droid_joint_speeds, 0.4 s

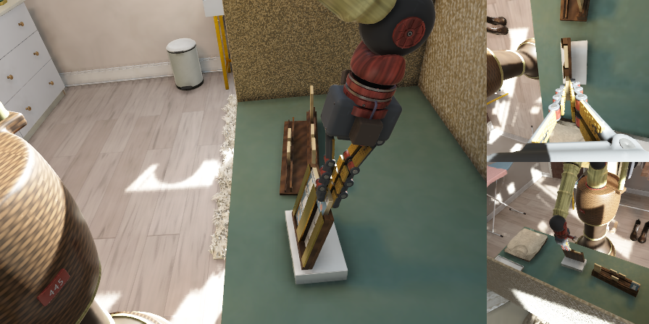R joints -25 41 24 67 0 63 91, 612 268 197, -23 -11 -97, 88 39 -25, 7. Torso joints 299. Camera 691 -162 632, -36 68 -64, 92 37 -12

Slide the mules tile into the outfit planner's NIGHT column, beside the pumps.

[0.00, 0.02, 0.01, 0.00, 0.00, -0.02, 0.00, 0.77, 0.000]
